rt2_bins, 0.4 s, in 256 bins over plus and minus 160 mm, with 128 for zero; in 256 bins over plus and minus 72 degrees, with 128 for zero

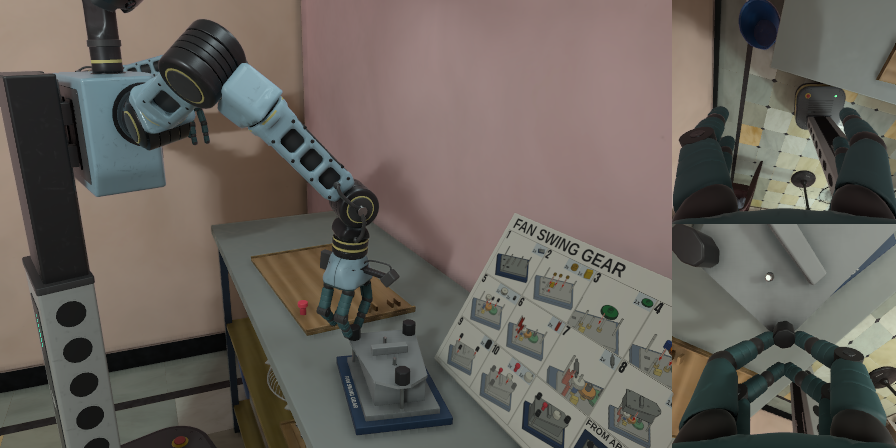R 255 -552 93, -4 8 -100, -93 -37 1, 16, tips 19 -15 131, 19 16 131, -19 5 126, -19 -5 126. L 342 334 297, 0 0 -100, 0 -100 0, 112, tips 19 66 131, 19 -66 131, -19 -66 131, -19 66 131. Base. Camera -240 -1246 555, 54 78 -31, 82 -57 -1

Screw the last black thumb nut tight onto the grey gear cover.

0 128 128 128 129 128 126 253 128 128 128 128 128 128 128 128 128 128 128 128 128 128 128 128 128 128 0 128 128 128 128 128 128 128 128 128 128 128 128 128 128 128
